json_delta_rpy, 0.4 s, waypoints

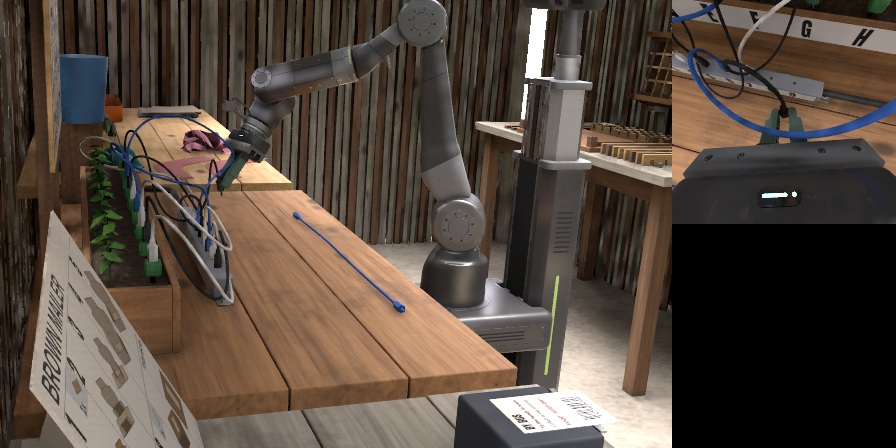R 546 -195 911, 55 19 -82, 31 -95 -1, 12. Base. Camera 844 1543 1275, -30 -92 -25, -95 30 5

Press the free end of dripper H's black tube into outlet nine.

{"arm": {"position": {"x": 63.3, "y": -6.5, "z": -24.4}, "rotation": {"roll": 3.2, "pitch": -9.8, "yaw": 6.5}, "grip": 0.00}, "base": {"forward": -0.1, "left": 0.0, "turn_left": 0.0}}
